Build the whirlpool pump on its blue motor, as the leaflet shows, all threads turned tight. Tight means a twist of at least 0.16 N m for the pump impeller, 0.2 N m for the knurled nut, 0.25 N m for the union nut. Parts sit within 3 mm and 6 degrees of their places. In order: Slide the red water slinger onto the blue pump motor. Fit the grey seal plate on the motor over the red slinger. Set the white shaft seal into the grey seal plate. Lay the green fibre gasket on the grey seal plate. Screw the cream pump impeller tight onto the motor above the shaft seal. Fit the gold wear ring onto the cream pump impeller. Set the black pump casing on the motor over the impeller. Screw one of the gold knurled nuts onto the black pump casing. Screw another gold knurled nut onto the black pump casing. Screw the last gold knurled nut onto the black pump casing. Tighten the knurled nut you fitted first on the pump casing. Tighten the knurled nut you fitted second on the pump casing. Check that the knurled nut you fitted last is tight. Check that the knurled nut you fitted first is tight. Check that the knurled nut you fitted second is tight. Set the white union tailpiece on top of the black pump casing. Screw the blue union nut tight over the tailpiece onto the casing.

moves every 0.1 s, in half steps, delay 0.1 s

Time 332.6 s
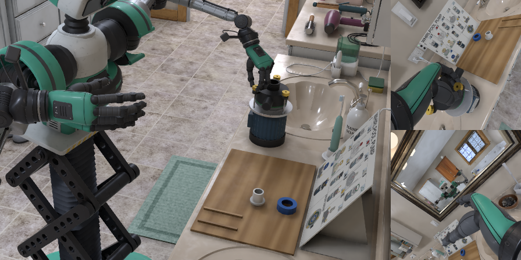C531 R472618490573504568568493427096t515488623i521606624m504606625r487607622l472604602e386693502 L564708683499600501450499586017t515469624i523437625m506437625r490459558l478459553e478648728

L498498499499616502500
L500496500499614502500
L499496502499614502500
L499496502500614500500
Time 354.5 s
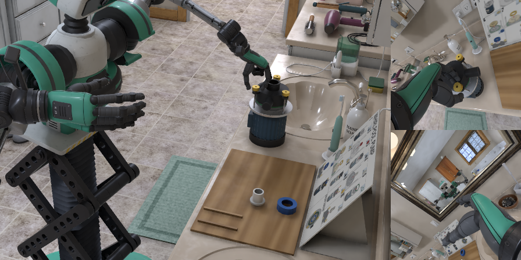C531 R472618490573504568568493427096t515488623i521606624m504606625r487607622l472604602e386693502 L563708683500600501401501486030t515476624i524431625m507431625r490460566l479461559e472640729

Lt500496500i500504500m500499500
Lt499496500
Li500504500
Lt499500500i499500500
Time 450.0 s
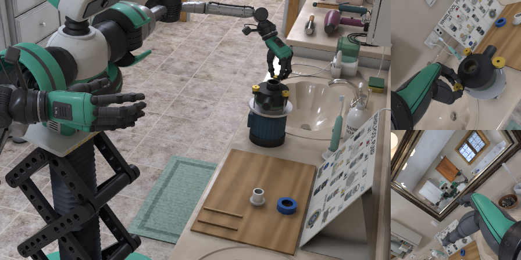C531 R472618490573504568568493427096t515488623i521606624m504606625r487607622l472604602e386694501 L584708706502600500428501570015t517468624i525439625m506437625r490460561l479461555e484656726

Lr500499497l500499498
L498496499500508500500t497470486i496518493m500514493l500499498
hold
Lt496470487r500499498l500499498
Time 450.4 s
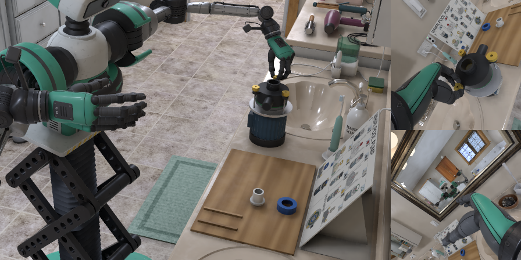C531 R472618490573504568568493427096t515488623i521606624m504606625r487607622l472604602e386694501 L585708706502600500440501580015t520468624i524438625m506439625r490459558l479459552e489656724

L497498501500514500500
L497496501499536502500
L497496501499542502500t494470487r499499499
L496496498500526500500
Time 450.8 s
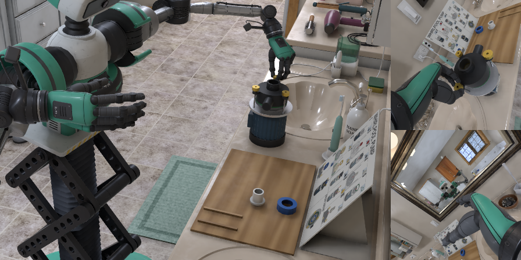C531 R472618490573504568568493427096t515488623i521606624m504606625r487607622l472604602e386694501 L585708706501600499452501588015t522468624i523438626m505439625r490458556l478459551e492656722

Lt490470487m500512495r499499499
L496496500
Lt488470486m500512494
hold
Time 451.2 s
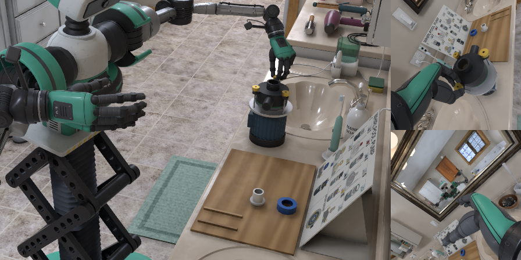C531 R472618490573504568568493427096t515488623i521606624m504606625r487607622l472604602e386694501 L585708706502600499458501591014t523468624i523437626m505440625r490457556l478458551e495656721

Lt495485495i499510497m501506497
Lt501500500i500500501m501500500
Lt500501500i500499500m500499500
Lt499502500i500499500m500499500
Lt499502500i500499499m500498500
Lt499503500i500498500m500498500
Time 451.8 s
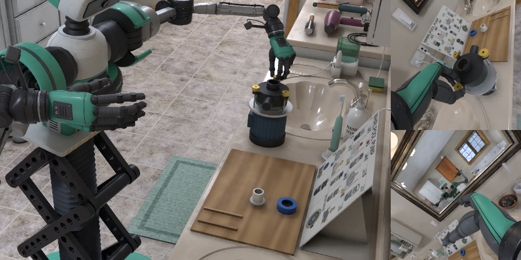C531 R472618490573504568568493427096t515488623i521606624m504606625r487607622l472604602e386694501 L584708706502600499458501591018t523469624i523435626m505437626r490457556l478458551e495656720

Lt497508500i500493499m500492499r500500503l500501503
Lt495507500m501491499r500501503
Lt494505500i500496499r500502507l501502506
Lm501498500r500501504
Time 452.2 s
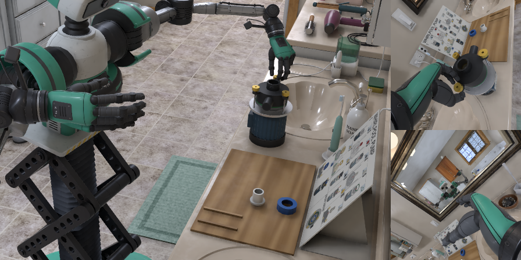C531 R472618490573504568568493427096t515488623i521606624m504606625r487607622l472604602e386694501 L584708706501600500459501591033t519477624i523429625m505429625r490458559l478459553e495656720

Lt497501500r500500504l500500503
Lr500500502l500500502
Lt499500500r500500502
Lr500500502l501500502
Lr500500502
L500490500l501500501
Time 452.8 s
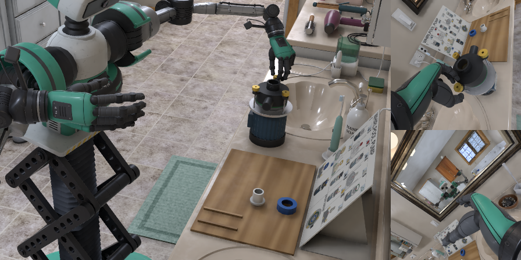C531 R472618490573504568568493427096t515488623i521606624m504606625r487607622l472604602e386694501 L584708706501600500459501591035t515478624i523428625m506428625r490459565l479461559e495656720

L500474500r500501501
L502458486500498500500
L503448462502494501500
L508454432502490501500
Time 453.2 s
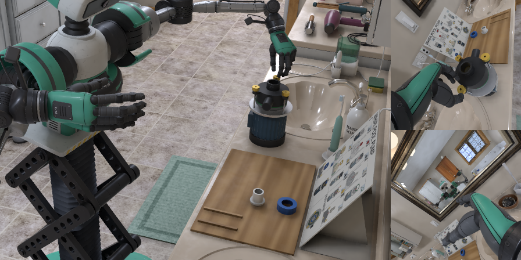C531 R472618490573504568568493427096t515488623i521606624m504606625r487607622l472604602e386694501 L585702704501600500458501591035t515478624i523428625m506428625r490460566l479461560e495655721

L511476406500488500500
L513494392498486499500
L513504390498486499500
L510514413500488500500
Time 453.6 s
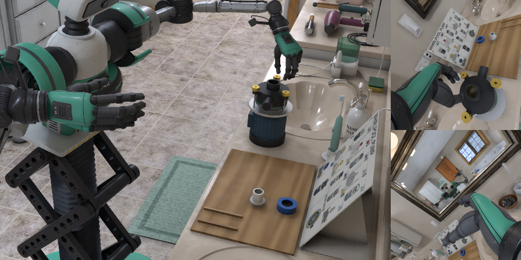C531 R472618490573504568568493427096t515488623i521606624m504606625r487607622l472604602e386694501 L587698685501600500450501586035t515478624i523428625m506428625r490460566l479461560e495655720

L505528448500492500500
L503528479t500501500
L500516496
L500504500
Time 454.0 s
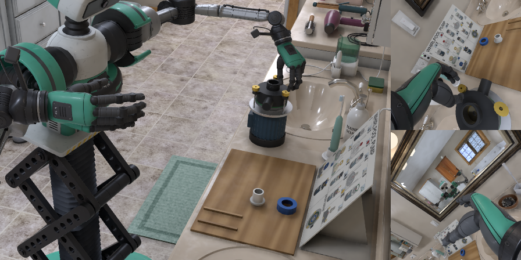C531 R472618490573504568568493427096t515488623i521606624m504606625r487607622l472604602e386694501 L588702675501600500446500584035t515478624i523428625m506428625r490460566l479461560e497655719

hold
hold
L500510500499500497500
L500522500497500497500
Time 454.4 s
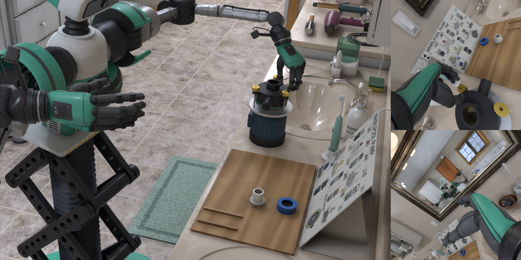C531 R472618490573504568568493427096t515488623i521606624m504606625r487607622l472604602e386694501 L588703675501600500446501584035t515479624i523428625m506428625r490460566l479461560e497655719

L499528502
L497524501
L500514500
hold
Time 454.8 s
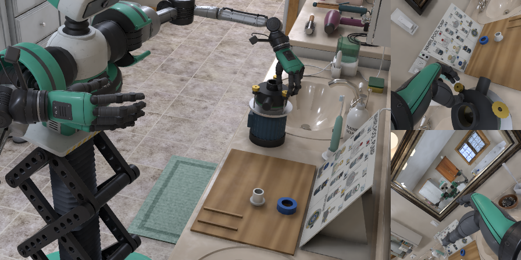C531 R472618490573504568568493427096t515488623i521606624m504606625r487607622l472604602e386694501 L588708675502600499446502584035t515479624i523428625m506428625r490460566l479461560e496655720

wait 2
Lt500495500i500504500m500504500
hold
Li500504500m500504500
Lt500496500i500504500m500504500
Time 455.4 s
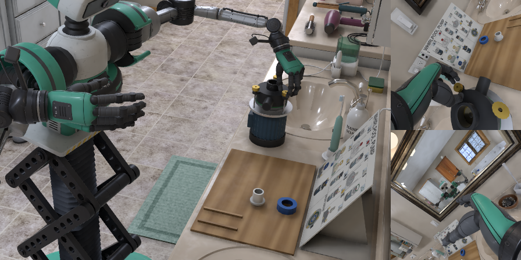C531 R472618490573504568568493427096t515488623i521606624m504606625r487607622l472604602e386694501 L588708675502600499446502584029t515475624i523431625m506431625r490460566l479461560e496656719

Lt500496500i500504500m500504500
Li500504500m500504500
Lt499496500i500504500m500502500
Lt500496499i500502499m500502499
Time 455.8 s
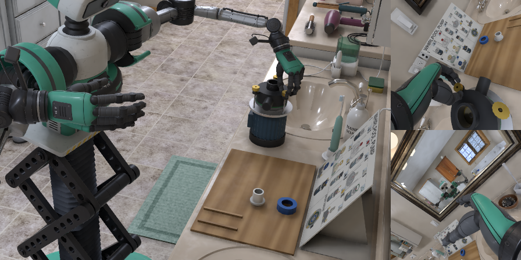C531 R472618490573504568568493427096t515488623i521606624m504606625r487607622l472604602e386694501 L588708675502600499446502584020t515470624i524436625m506435625r490460566l479461559e496656719

Lt501483495i499507498m500507497r500500498l500500498
Lt503473489i498512495m500513494r500500497
L500500500500504500500t503470487i498514495m499515494l501500497
L498498499500510500500i498515495m499515494r500500497
L500498500500524500500r500500497l501499498
L500498500500542500500m500515493l500500498
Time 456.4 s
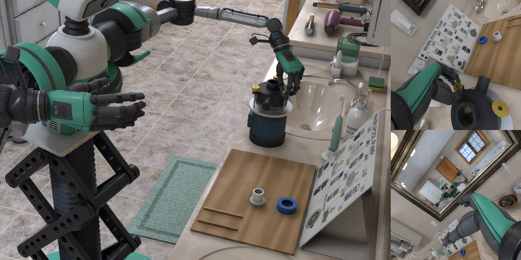C531 R472618490573504568568493427096t515488623i521606624m504606625r487607622l472604602e386694501 L588708675503600499450502587016t515467623i524438625m505436625r490460562l479461556e498656719

L500498500500542500500r500500497l500500498
L499498497500526500500
Lt499473488i497515494m501514494r500499497l500499498
hold
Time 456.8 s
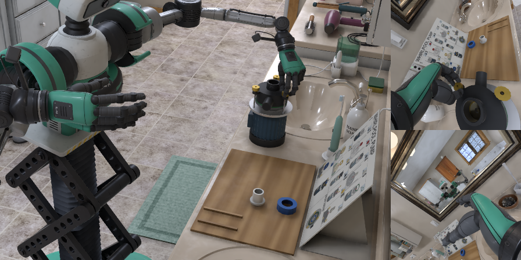C531 R473618490573504568568493427096t515488623i521606624m504606625r487607622l472604602e386694501 L588708676503600498471503596015t520467623i524437625m504438624r490460559l479460554e502656715

hold
L496498498502524501500t497472488i498515495r500499498l500499498
L498498499502542501500
L498498499502536501500
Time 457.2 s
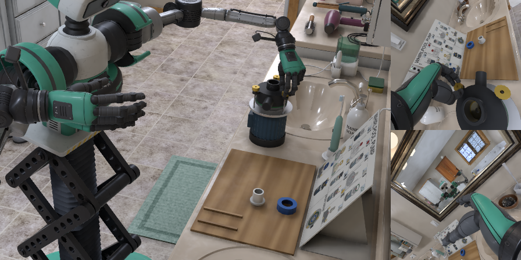C531 R472618490573504568568493427096t515488623i521606624m504606625r487607622l472604602e386694501 L588708675503600498476502597015t520467624i523437625m505437625r490459558l478459552e503656714

L498498499500516500500t495472488r500498499
hold
hold
L497498501502514501500t493473488
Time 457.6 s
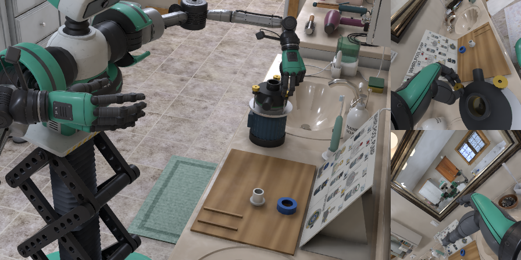C531 R472618490573504568568493427096t515488623i521606624m504606625r487607622l472604602e386694501 L588708675502600498491502600014t521467624i524438625m505438624r490457556l478459551e507656711

L498496499502526501500
L498496499500522500500t492473488
hold
Lt490473488m500512494
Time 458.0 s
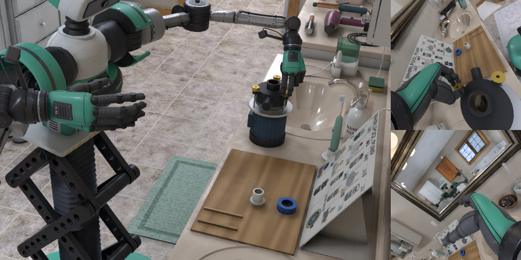C531 R472618490573504568568493427096t515488623i521606624m504606625r487607622l472604602e386694501 L588708675502600498503502600014t521467623i523438625m505439624r490457556l478459551e510657708

hold
Lt489473488i498514495
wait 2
L497494501t488473488
hold
